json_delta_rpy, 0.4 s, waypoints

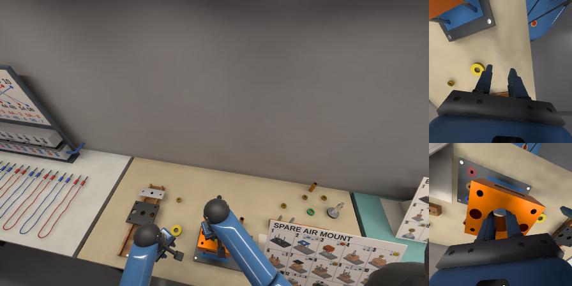R 353 -44 972, 1 -1 -100, -22 98 -2, 25. L 341 147 920, 9 -9 -99, -71 70 -12, 36. Base. Camera 110 -9 1765, 66 -7 -74, -11 -99 0

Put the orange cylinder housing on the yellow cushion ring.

{"right": {"position": {"x": -1.0, "y": 0.1, "z": -0.4}, "rotation": {"roll": 0.0, "pitch": -0.1, "yaw": 0.0}, "grip": 0.39}, "left": {"position": {"x": -0.9, "y": 0.3, "z": 0.4}}}
